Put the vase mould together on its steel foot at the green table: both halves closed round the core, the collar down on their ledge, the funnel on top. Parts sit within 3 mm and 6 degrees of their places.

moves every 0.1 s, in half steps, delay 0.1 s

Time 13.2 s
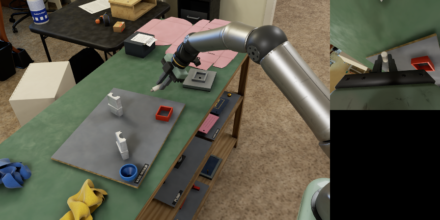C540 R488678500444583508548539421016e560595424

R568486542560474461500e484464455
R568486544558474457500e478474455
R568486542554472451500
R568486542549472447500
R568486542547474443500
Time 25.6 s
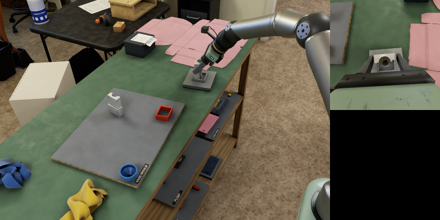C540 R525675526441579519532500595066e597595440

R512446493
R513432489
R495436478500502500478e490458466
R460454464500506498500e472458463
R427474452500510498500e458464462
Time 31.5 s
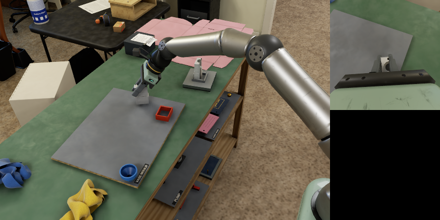C540 R461676487438578496493500600020e562605432

R500502500500500500520
hold
hold
hold
R504490500
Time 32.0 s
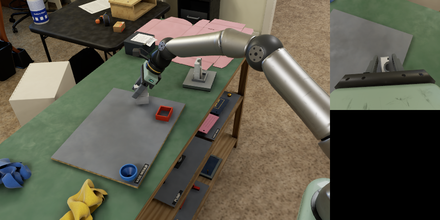C540 R461677487438578496493500600040e562605432

R514470499
R520456501500504500500
R520456501498512496500
R514466499495528490500
R510476495495550484500
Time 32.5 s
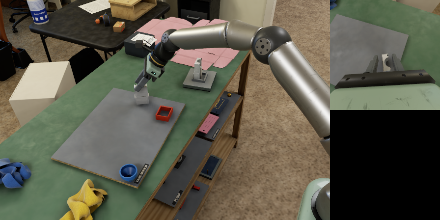C540 R465668487440580499500501600040e565599430

R508484494495568482500
R508488494495576484500
R508488494497576488534
R506488492502570492500
R504490494504560494500
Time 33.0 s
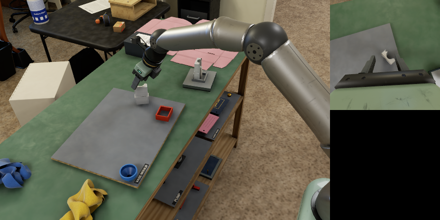C540 R467664485460587529561502579071e554586410

R504494494506546498500
R504496494508546500500
R503492490510556501500
R501492488512564503500e438530423
R503492488516564507500
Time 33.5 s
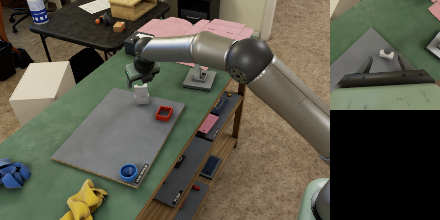C540 R468661483481584550592498538074e541587393

R501496490514548507500
R500504494510528503500
R502508500506514502500
R500508500
hold
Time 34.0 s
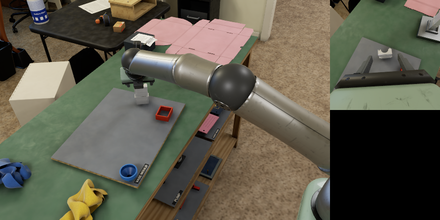C540 R469662481495579562600500507074e531594380

R498502500
hold
R500502500
hold
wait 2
R501522510
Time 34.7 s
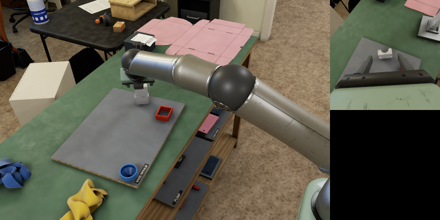C540 R469662482495579562600500507074e531595380

R499544520
R497554524
R497550522500498500500
R499538516
R501524510498500500486
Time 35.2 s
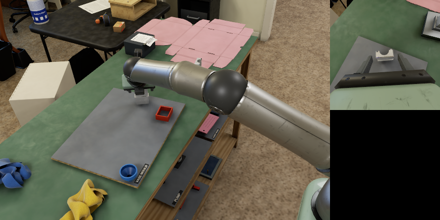C540 R468673486495579562600500508074e528601385

R500512504
R498506504500500500500
hold
hold
R502500500500500500460
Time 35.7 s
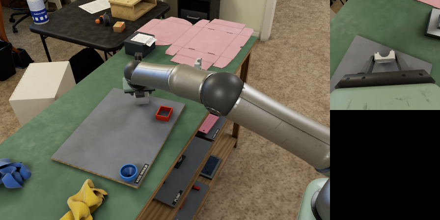C540 R468676488495579561600500508060e528604387

R500500500500500500460
R500502500500500500490
R500500500500500500490
R500500500500500500490
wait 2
R508484504
R519464511498498500500
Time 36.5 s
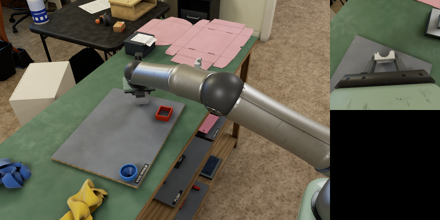C540 R468676488495579561600500508050e528604387

R541450524496488498500
R560450537494476496500
R572452542492464496500
R576456544492456496500
R579458546492452498500
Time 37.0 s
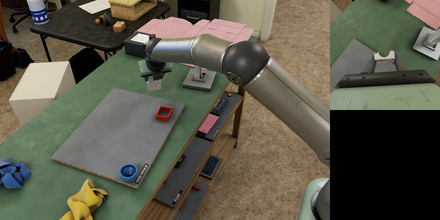C540 R483664497485582555596498529050e540589394

R579458546494450500500
R580458546496450500500
R580460544496450500500
R580460546498450502500
R580460546500450506500
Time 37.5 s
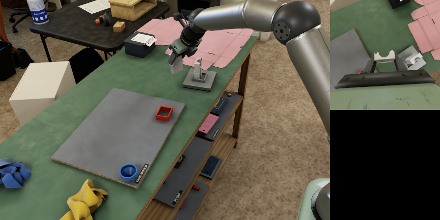C540 R505652509463585538572500570050e570576412

R580462546502450508500
R580468546504452508500
R576484544504460508500
R568500539504470506500
R543518526502484504500
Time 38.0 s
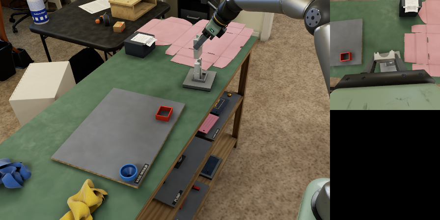C540 R527645522445581521536500593050e594579427

R519526511
R504520504
R502510502
hold
hold
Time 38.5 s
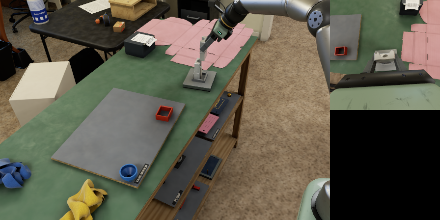C540 R531649524443580519532500595050e599583431

hold
R502510498
R502522498
R500524500500500502500
R500520500
R500518498
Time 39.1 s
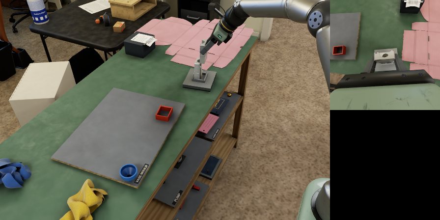C540 R531653524443580519532500595050e599584432

R500522500
R500536500
R500550500
R500552500
R500544500
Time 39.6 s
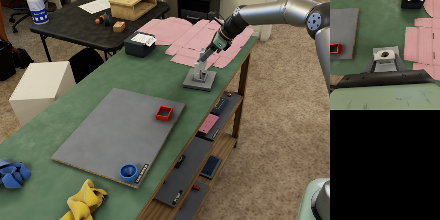C540 R531662524443580519532500595050e600587434

R502534500
R502524500
R500520500
R500520500
R498518500
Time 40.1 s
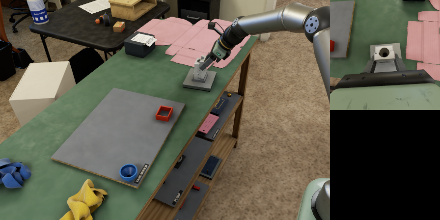C540 R531672524443580519532500595050e600590437

R500518500
R500512500
hold
hold
R500502500500500498516
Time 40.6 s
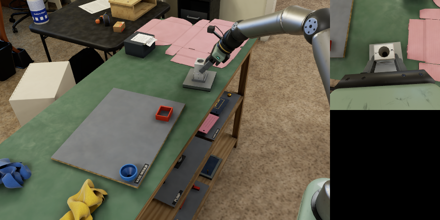C540 R531675524442579520532500595050e600592438

hold
hold
hold
R502488498
R506466496500500502500
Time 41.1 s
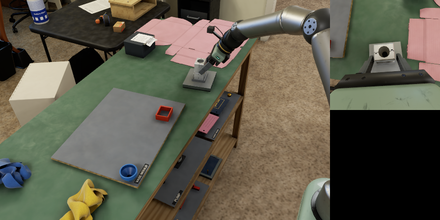C540 R531675524443580519532500595066e600592438

R505442488
R501426472
R483434449500500498517
R464460426
R445490413
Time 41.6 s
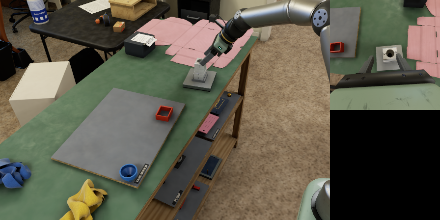C540 R531660517443579520532500595076e601581430

R437514409498498498500
R433530407498498496500
R433536409
R435536409500500498500
R435538409498500498500
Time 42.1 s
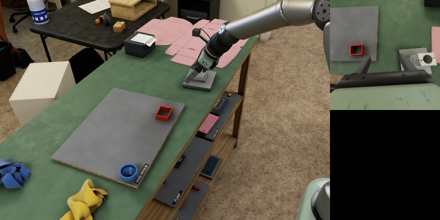C540 R513664492444581519532500595083e594572419

R433540411498500498500
R435540415500500498500
R444536429
R460530454
R479522477
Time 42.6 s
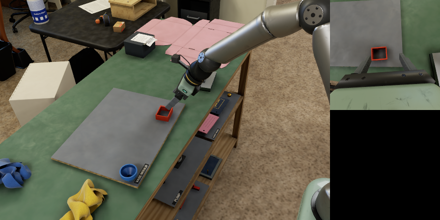C540 R496675469445582519532500595083e583571413

R489510491
hold
hold
hold
hold
R494518502498500498500
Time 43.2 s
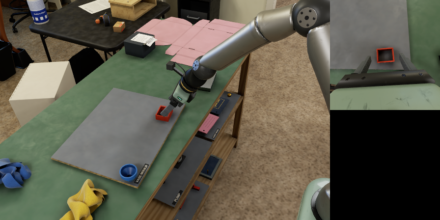C540 R493677466445582519532500595083e581572413

R488532505
R486536505
R488530505
R490524505
R494518502500500500486
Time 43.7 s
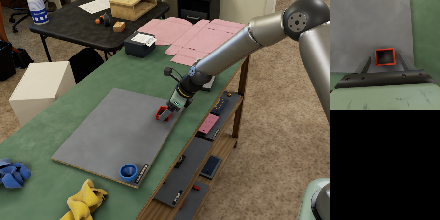C540 R490685467446582518532500595083e577576417

R496510500
R498506500
hold
hold
R500500500500500500460
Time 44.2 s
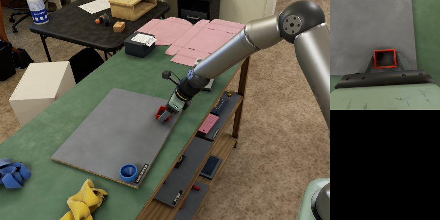C540 R489687467446582518532500595069e576578419

R500500500500500500460
R500500500500500500490
R500500500500500500490
R500500500500500500490
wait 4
R504482508
R513464519
R528452541
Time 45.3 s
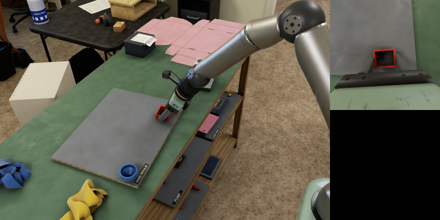C540 R489686468446582518532500595058e576577418

R541446564e526486497
R550446577e528492505
R554448583
R559452587
R559454587
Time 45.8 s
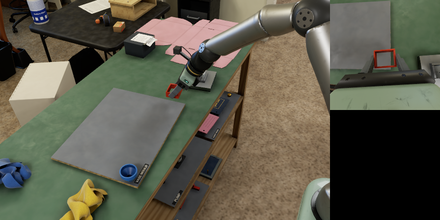C540 R501672485446582518532500595058e584574418

R559456587
R559456587
R557458587
R557464587500502500500
R554480581
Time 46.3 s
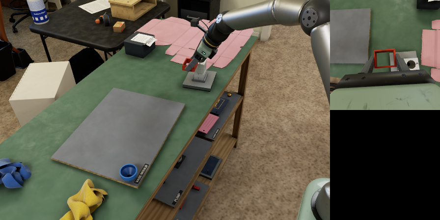C540 R517659510446582517532501595058e591579426

R548496572
R530514546
R511526519
R502520506
hold
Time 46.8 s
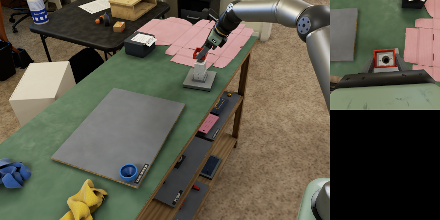C540 R528659525446582518532501595058e594588434

R500502500
hold
hold
hold
R500510500
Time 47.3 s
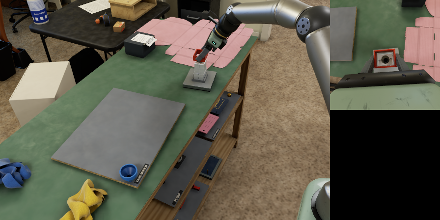C540 R528661525446582518532501595058e594589435

R500520498
R500524498
R502522498
R502530500
R500534500
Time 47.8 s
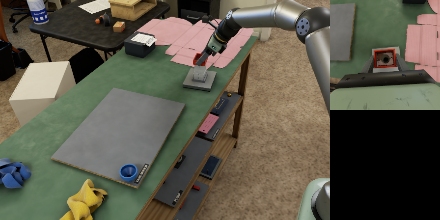C540 R528666525446582518532500595058e594590435

R498530500
R500522500
R500520500
R500520500
R500518500
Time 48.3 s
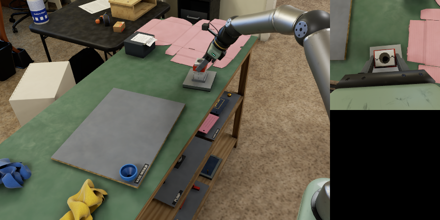C540 R528674525446582518532501595058e594592437

R500514500
R500508500
hold
hold
R500502500500498500517
hold
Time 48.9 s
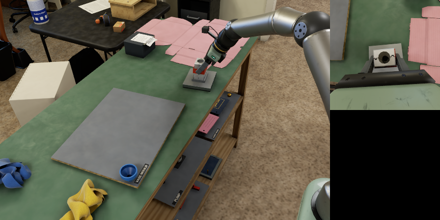C540 R528676525446582518532500595058e594594438

hold
hold
R500496500
R506478498
R512456495500502500500
R515436489
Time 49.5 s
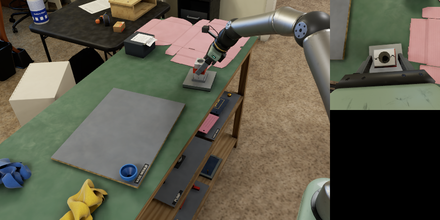C540 R528674525446582518532501595075e595593438

R511430479500500500503
R493444450500496500500
R474468423500494498500
R457490406500492498500
R449504399498492500500
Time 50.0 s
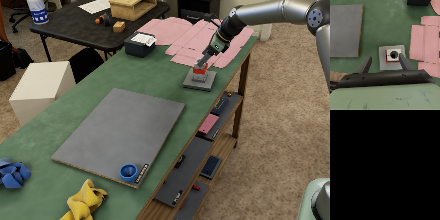C540 R528659514446582517530500595078e597580428

R444510395498490500500
R444510393500490498500
R446512393500490498500
R446512393500490500500
R444510393498490500500
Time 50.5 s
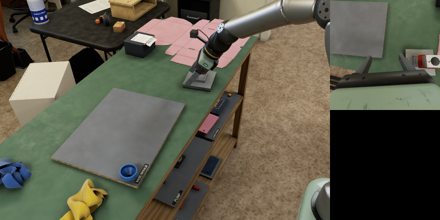C540 R513662485445583512522500598078e594569415

R444510393498488500500
R446510395500488500500
R446510395500490500500
R444510393500490500500
R446510395500490500500
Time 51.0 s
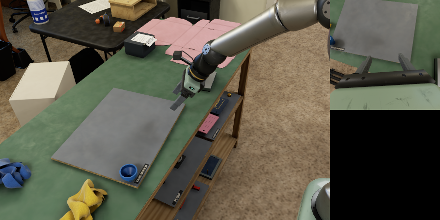C540 R498665455444583507512500599078e589564406

R446508393500490500500
R446510393500490500500
R446510395500490500500
R444510395500490502500
R444510395498490502500
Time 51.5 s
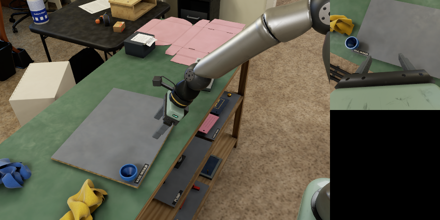C540 R483667425444583502502500600078e580562397

R446510395498490500500
R451510402500492500500
R456512416
R469516448500498500500
R483518477
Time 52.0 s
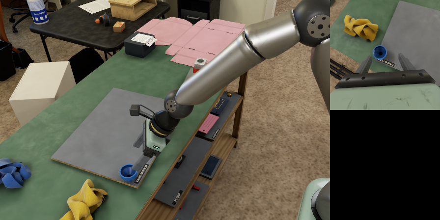C540 R468670398443582497495500600078e569563387

R492512494
R496504496
hold
hold
hold
R492516500500500502500
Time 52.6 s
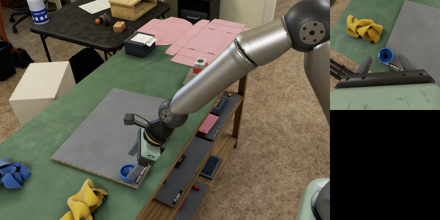C540 R466673394443582497495500600078e566564386

R486532501
R486538501
R488532499
R490526499500498500500
R492520498500498500486
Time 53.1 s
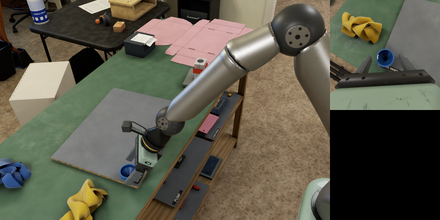C540 R463680394443582497495500600078e561569390

R496510500
R498504500
hold
R500500500
R500500500500500500460
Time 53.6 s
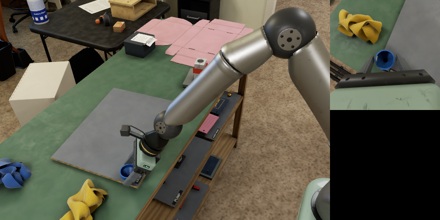C540 R462683394443582496494500600064e559571391

R500500500500500500460
R500500500500500500490
R500500500500500500490
R500500500500500500490
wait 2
R505484510
R511468525
R527460553500502500500
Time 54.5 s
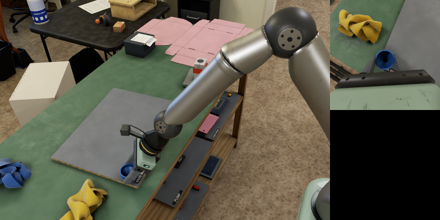C540 R462682395443582496494500600053e560570391

R538464578500506500500
R547470596500510500500e547484522
R551474601500514498500e543486516
R553478603500518498500
R552480605500518498500
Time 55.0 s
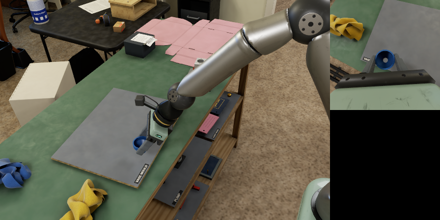C540 R473673417443582500501500600053e572565396

R552482605500518498500
R552480605500518498500
R552480605500516498500
R552480605500518500500
R551480603500518500500
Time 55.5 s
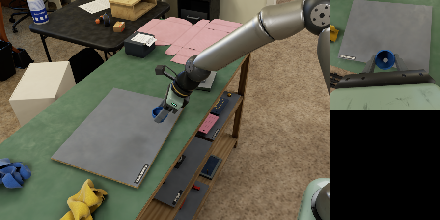C540 R487667446445583510518500598053e581564401

R553480603500518500500
R552480605500518500500
R552480605502518500500
R552480605502518500500
R554480605502516502500
